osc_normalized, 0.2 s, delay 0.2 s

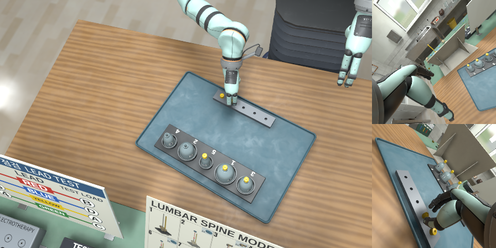R 431 -228 48, 0 0 -100, 100 9 0, 22, tips 13 22 104, 20 56 105, 6 57 105. L 495 24 415, 0 0 -100, -100 0 0, 81, tips 13 10 103, 18 -89 104, 3 -90 105. Camera 991 -110 1103, -37 -21 -90, -26 96 -11

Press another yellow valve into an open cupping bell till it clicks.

[0.001, 0.001, -0.016, 0.000, 0.000, 0.000, 0.68, 0.000, 0.013, 0.000, 0.000, -0.013, 0.000, 0.000, -0.012, 0.000, 0.000, 0.000, 0.000, 0.000, 0.000, 0.000, -1.00, 0.000, 0.000, 0.000, 0.000, 0.000, 0.000, 0.000, 0.000, 0.000]
